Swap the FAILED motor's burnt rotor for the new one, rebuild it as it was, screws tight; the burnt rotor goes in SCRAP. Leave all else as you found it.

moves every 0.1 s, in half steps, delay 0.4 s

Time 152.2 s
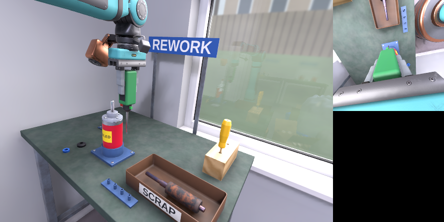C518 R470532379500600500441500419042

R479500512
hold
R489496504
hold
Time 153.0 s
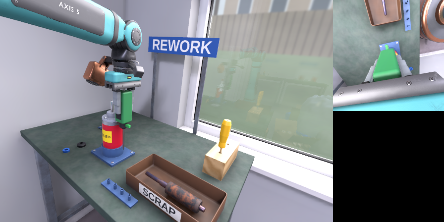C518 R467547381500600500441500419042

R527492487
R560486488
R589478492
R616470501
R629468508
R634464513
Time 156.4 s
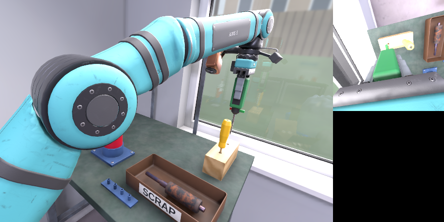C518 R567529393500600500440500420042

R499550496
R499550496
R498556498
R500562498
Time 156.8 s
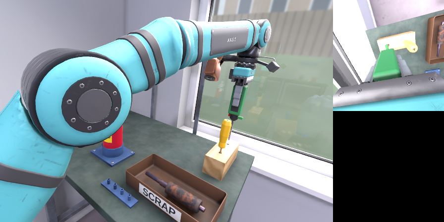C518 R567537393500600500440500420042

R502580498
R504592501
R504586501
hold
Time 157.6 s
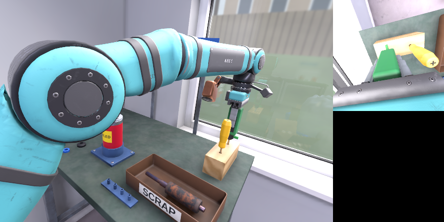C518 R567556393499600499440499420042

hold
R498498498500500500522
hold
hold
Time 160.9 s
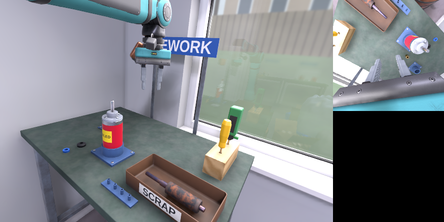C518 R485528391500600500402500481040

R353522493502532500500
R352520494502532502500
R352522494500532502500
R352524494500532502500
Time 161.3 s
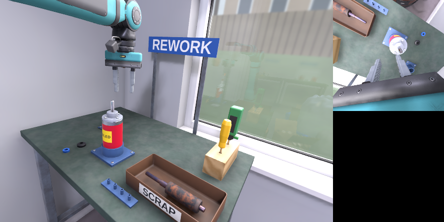C518 R462532390500600500400500498040

R356534493502532500500
R367552493502534500500
R387578493502534502500
R413604497500534502500
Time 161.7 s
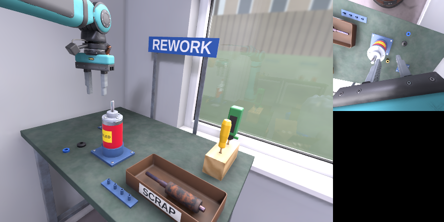C518 R439536390500600500401500515040

R441626498500532502500
R468638498500532500500
R484642497502532500500
R495642497502532500500
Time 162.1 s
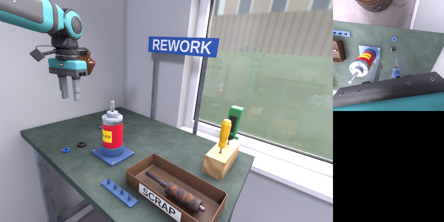C518 R418543389500600500406500533040

R499626496502526500500
R499598496500518500500
R499564496
hold
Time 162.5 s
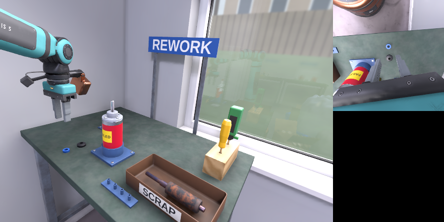C518 R410564389500600500413500549040

R500512498
hold
hold
hold
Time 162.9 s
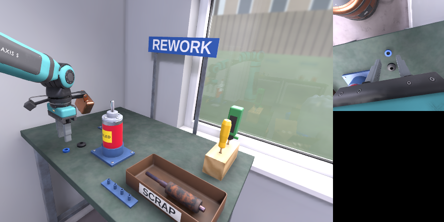C518 R410582389500600500419500559040

R498510498
R498522498
R498538498
R498546498
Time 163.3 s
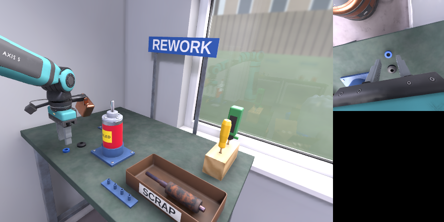C518 R410584389500600500420500559040

R500544498
R500534498
R501520496
hold
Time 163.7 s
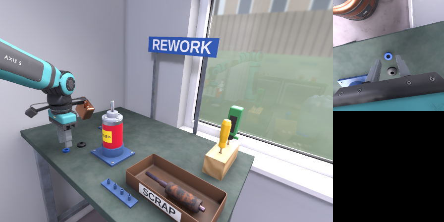C518 R410588389500600500420500559040

hold
R498498498
hold
hold
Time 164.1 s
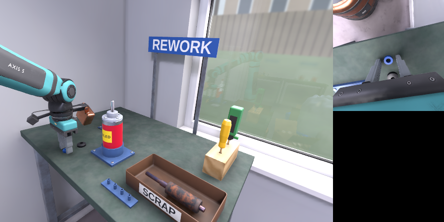C518 R410593389500600500420500559040

R498498498502500500460
hold
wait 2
R500490500
R500476500
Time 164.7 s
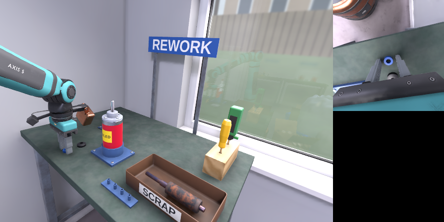C518 R410594389500600500420500559029

R500448498
R503416496
R511388496
R521370498
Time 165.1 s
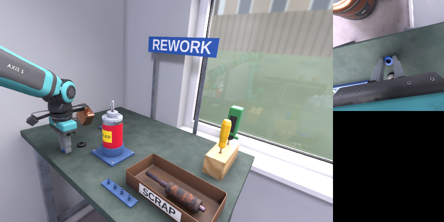C518 R410593389500600501420499559023

R537366499
R551370500
R570378498
R584386499
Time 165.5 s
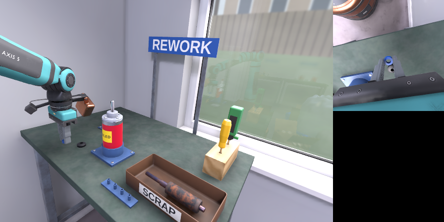C518 R411581389500600501420499559023

R594394499
R600400498
R604402499
R606402499
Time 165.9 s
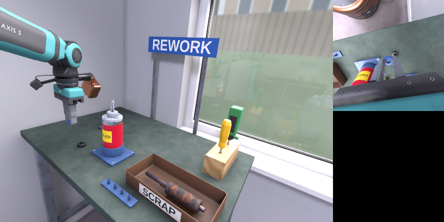C518 R419561389499600501420499559023

R604406499
R602414498
R588438498
R566468497
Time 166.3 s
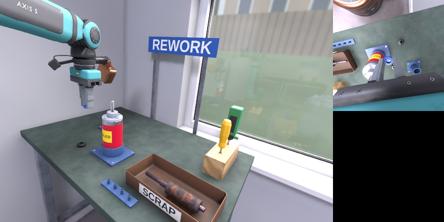C518 R435546389499600501420499559023

R541500498
R521522498
R509528498
R503520496
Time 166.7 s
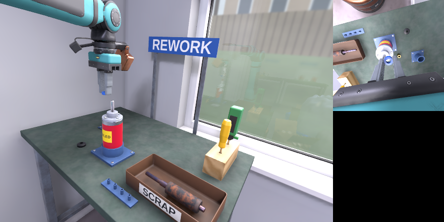C518 R450533390499600501420499560023

hold
R498502498
hold
hold
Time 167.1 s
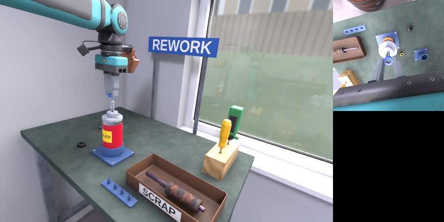C518 R454536390500600501420499559023

hold
R501506496498500498500
R501514496
R501528496
R500536498
R500542498
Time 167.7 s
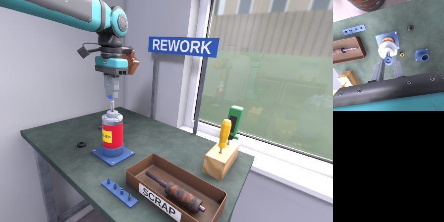C518 R454537390500600501420499559023

R498548498
R498552498
R498550498
R500544498
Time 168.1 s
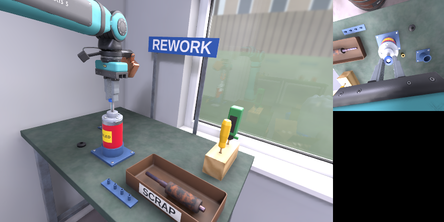C518 R455541389501600500420501559023

R500540498
hold
hold
hold
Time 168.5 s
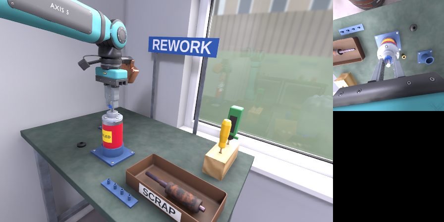C518 R454546390501600500420501559023

R498508498
R498502498500502500517
R498500498
hold
R499494496500500500500
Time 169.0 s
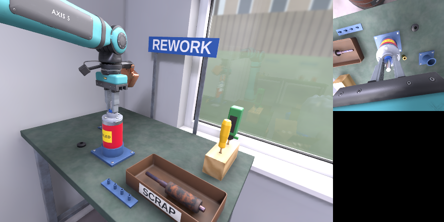C518 R455550390501600500420501559023

R499492496
R499478496
R498458498
R498424498
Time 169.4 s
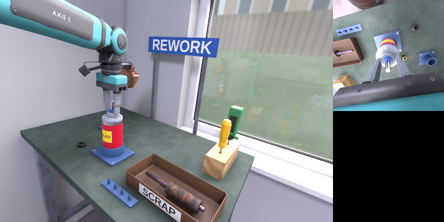C518 R454550390501600500420501560040

R494398501
R474404505
R453432513
R424488521
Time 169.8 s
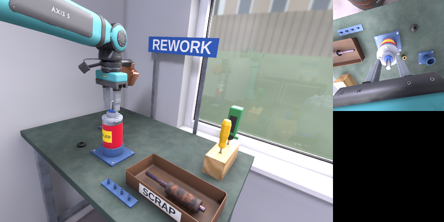C518 R454547390501600500420501560040

R407536528
R396574530
R392592531500500500510
R394602530
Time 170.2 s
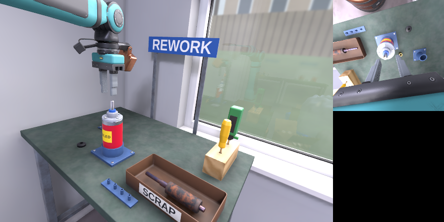C518 R450534391501600500420501560040

R400608529
R413618525
R429628518
R455636511
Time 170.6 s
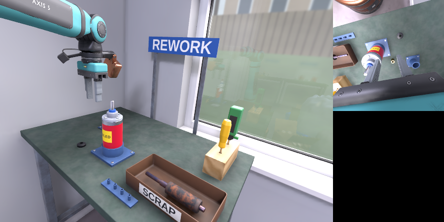C518 R435545396501600499420501560049

R474636505
R490614500
R496586497
R498548498
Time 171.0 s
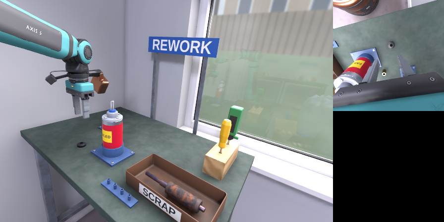C518 R421564400501600499420501560050

hold
hold
R498500498
hold
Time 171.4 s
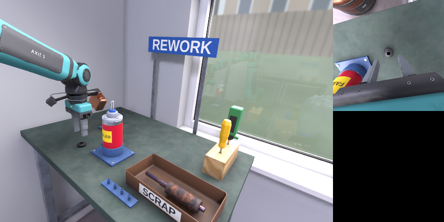C518 R419582401501600499420501560050

hold
R498510498
R498522498502500500500
R498540498
R500548498
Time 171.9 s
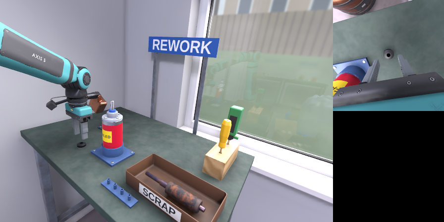C518 R419584401501600500420501560050

R501544496
R500534498
R499520496
hold
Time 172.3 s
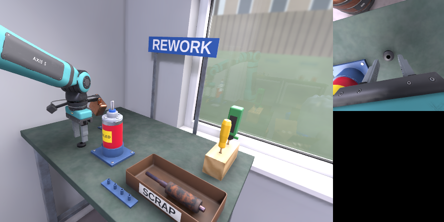C518 R419588401501600500420500560050

hold
hold
hold
R500496498500500502460
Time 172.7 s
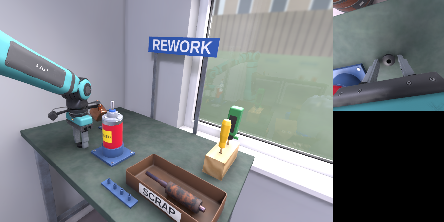C518 R419593400501600500420500560050

R500496498500500502460
R500496498500500500460
R498498498500500500490
R498490498500500500490
R498476498500500500490
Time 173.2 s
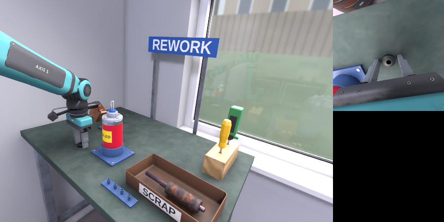C518 R419594400500600500420500560037

R500448498
R500416498
R503388496
R505370497
R511364494
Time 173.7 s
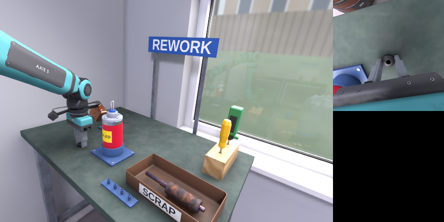C518 R419593400500600500420500560033

R516360491
R527360489
R536364485
R553372480
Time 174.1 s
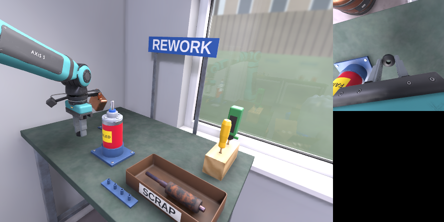C518 R420578400500600500420500560033

R568382475
R586396468
R601410465
R608424463
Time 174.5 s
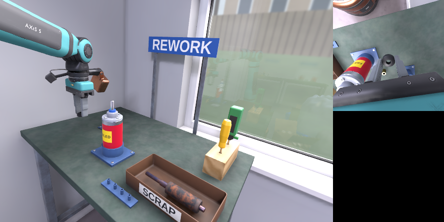C518 R423557399500600500420500560033

R610436461
R597456465
R575484472
R547510481
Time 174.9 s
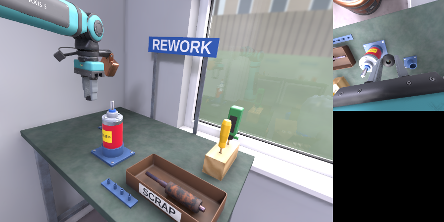C518 R435540395500600500420500560033

R524530491
R509530494
R503520496
hold
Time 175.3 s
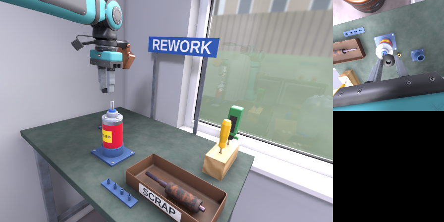C518 R451532390500600500420500560033

hold
hold
hold
R500506498
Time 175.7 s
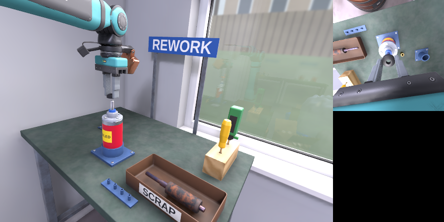C518 R454537389500600500420500560033

R500514498
R500524498
R499530496
R499534496
R498538498
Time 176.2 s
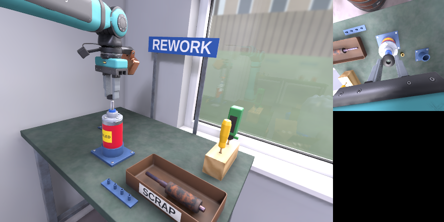C518 R454538389500600500420500560033

R498542498
R498540498
R498534498
R498530498
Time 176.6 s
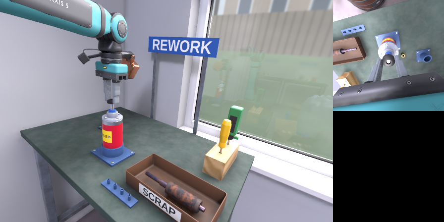C518 R455542389500600500420500560033

R498522498
hold
hold
hold
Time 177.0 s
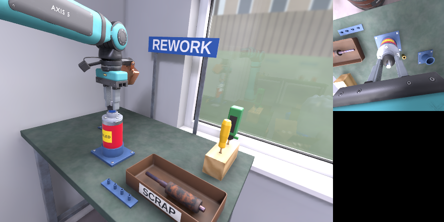C518 R454548389500600500420500560033

R498508498
R498500498500500500517
R498498498
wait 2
R499490496
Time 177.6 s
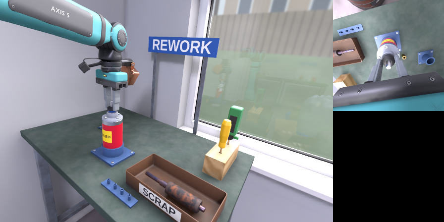C518 R454548389500600500420500560033

R500480498
R500464498
R500432500
R499412504
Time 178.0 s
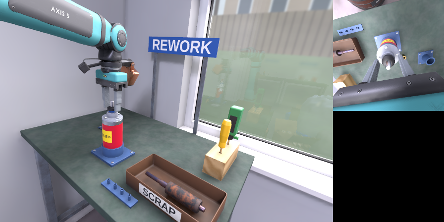C518 R454548389500600500420500560050

R498416518
R499446536
R498498561
R499544577
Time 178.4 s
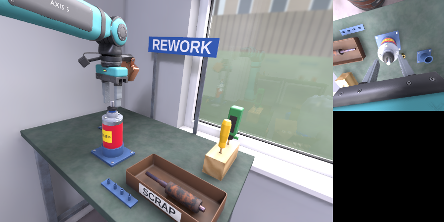C518 R455542390500600500420500560050

R499580587
R499598587500500500488
R499608584
R501614578502500500500
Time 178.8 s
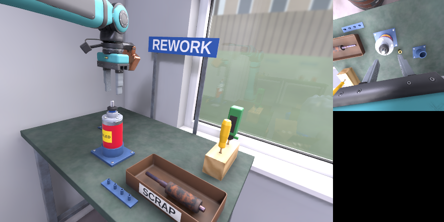C518 R454535396501600500420500560050

R499622563
R498628549
R498632528
R499626514
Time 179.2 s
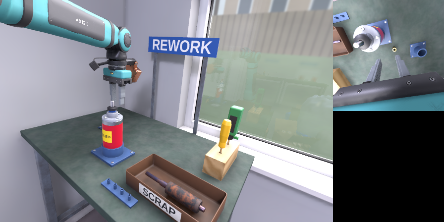C518 R454550410500600500420501560038

R499606504
R500576498
R498542498
hold
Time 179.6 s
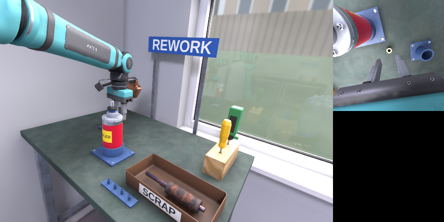C518 R454570418500600500420500560038

R498506498
hold
hold
hold
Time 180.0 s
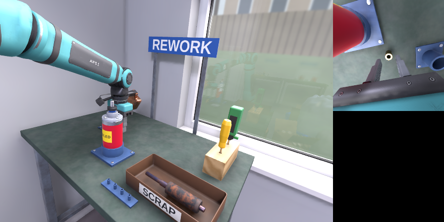C518 R454583418500600500420500560038

R500508498
R500520498
R500536498
R500544498
R498540498500500500500
